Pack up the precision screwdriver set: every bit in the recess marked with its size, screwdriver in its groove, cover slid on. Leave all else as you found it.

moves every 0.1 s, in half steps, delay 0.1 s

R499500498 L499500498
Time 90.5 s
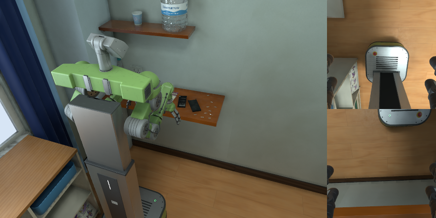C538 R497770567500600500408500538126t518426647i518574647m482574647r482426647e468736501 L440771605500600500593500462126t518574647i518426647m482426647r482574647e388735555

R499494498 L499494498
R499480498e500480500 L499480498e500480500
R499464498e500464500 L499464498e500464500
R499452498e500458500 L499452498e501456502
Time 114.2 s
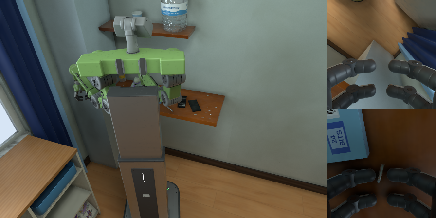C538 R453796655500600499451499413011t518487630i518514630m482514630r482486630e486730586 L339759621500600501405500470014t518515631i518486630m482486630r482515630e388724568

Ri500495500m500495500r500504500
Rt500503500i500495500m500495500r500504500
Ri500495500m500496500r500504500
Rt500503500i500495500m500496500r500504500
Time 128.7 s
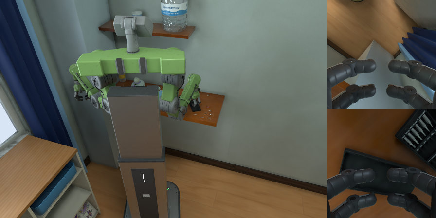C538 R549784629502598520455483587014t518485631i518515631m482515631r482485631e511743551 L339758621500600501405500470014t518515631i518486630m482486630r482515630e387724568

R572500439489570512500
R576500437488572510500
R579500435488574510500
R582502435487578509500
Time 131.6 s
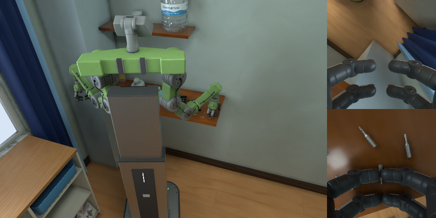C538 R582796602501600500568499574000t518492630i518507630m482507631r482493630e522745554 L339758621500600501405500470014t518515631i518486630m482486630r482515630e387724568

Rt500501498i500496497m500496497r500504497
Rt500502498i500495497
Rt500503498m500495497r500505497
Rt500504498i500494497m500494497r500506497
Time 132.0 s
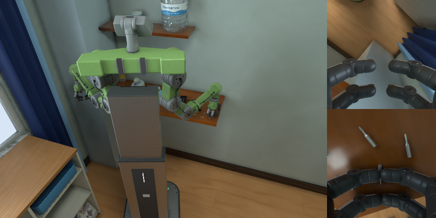C538 R582797602501600500568499574000t518492630i518506630m482507630r482494630e522745554 L339758621500600501405500470014t518515631i518486630m482486630r482515630e387724568

Ri500493497m500493497
Rt500505498i500493496m500493496r500507496
Ri500492496
R499498498500498500500
R499480498503488501500
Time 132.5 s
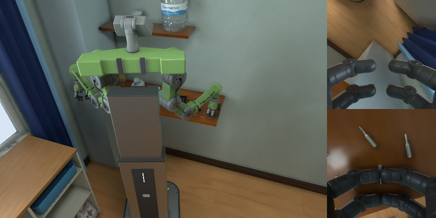C538 R582797602501600500568499574000t518492630i518507630m482506630r482494630e522745554 L339758621500600501405500470014t518515631i518486630m482486630r482515630e387724568

R493458504504474500500
R467444523508448497500
R441444545510426493500
R425464558512418492500
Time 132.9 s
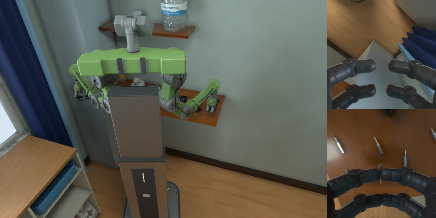C538 R577787606502600505543495590000t518492630i518506630m482506630r482494630e521743554 L339758621500600501405500470014t518515631i518486630m482486630r482515630e387724568

R421488563512420492500
R423500562511424491500
R426502559510428489500
R430500557510432489500
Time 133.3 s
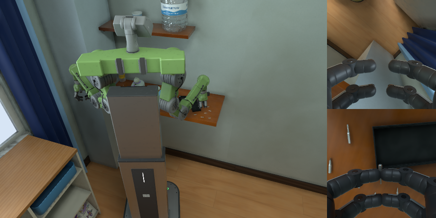C538 R560784620504599514483486598000t518492630i518506630m482506630r482494630e514743552 L339759621500600501405500470014t518515631i518486630m482486630r482515630e387724568

R430500554509432487500
R430500554510434486500
R431500556509434485500
R431500556510434482500
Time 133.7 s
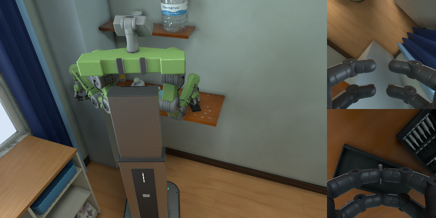C538 R545785633505597522436486575000t518492630i518506630m482506630r482494630e511744552 L339758621500600501405500470014t518515631i518486630m482486630r482515630e388724568

R430500557510434482500
R430506557509432480500
R432512553509434480500
R455520536507454486500
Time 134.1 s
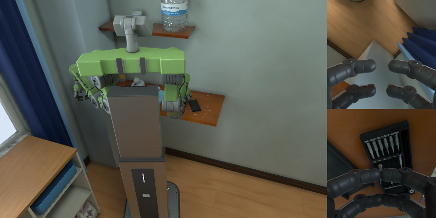C538 R529786646506595530406495533000t518492630i518506630m482506630r482494630e509744554 L339758621500600501405500470014t518515631i518486630m482486630r482515630e388724568

R479524516505476492500
R495516503502490496500
R502504499502496499500
hold
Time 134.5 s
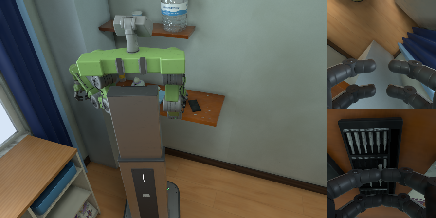C538 R524789650506594533401501516000t518492630i518506630m482506630r482494630e508745555 L339759621500600501405500470014t518515631i518486630m482486630r482515630e388724568

hold
R502506499501502502500
R503512498502502503500
R503510498
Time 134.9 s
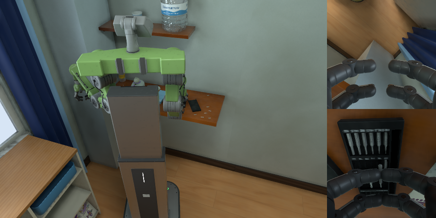C538 R525790650505594534401500516000t518492630i518506630m482506630r482494630e508746555 L339759621500600501405500470014t518515631i518486630m482486630r482515630e387724568

R502506496
R501502494
R500500493t500504497i500494496m500494497r500506497
Rt500501499i500498499m500498499r500502499
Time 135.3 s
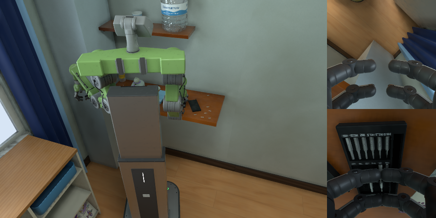C538 R525792650505594534401499516000t518492630i518506630m482506630r482494630e508746554 L339758621500600501405500470014t518515631i518486630m482486630r482515630e387724568

Rt500499500i500501500m500501500r500499500
Rt500498500
Rt500498500i500502500m500502500r500498500
Rt500496500i500505500m500504500r500496500
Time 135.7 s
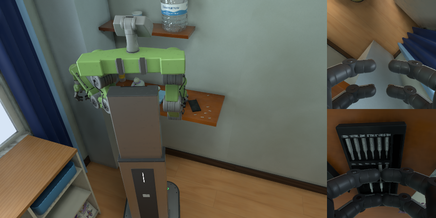C538 R525792650505594534401499516000t518491630i518507631m482507630r482493630e508746553 L339759621500600501405500470014t518515631i518486630m482486630r482515630e387724568

Rt500498500m500504500r500496500
hold
hold
hold
R503484498498492497500t500497500i500503500m500504500r500496500
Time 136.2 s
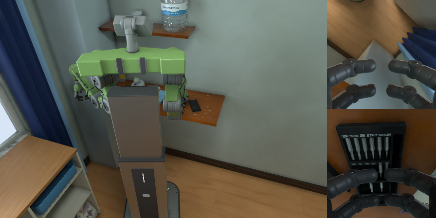C538 R525792650505594534401499516007t518488630i518512631m482511630r482489630e508746553 L339758621500600501405500470014t518515631i518486630m482486630r482515630e387724568

R510470493496478493500
R530466483490454485500t500497500
R552472474484432479500
R563482469481420479500
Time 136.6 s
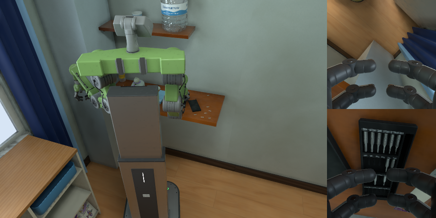C538 R528787648505595532400506497013t518486630i518514631m482515630r482485630e509744555 L339759621500600501405500470014t518515631i518486630m482486630r482515630e387724568

R567494467483416480500
R568500466484416482500
R567500464483416485500
R565498465483416485500
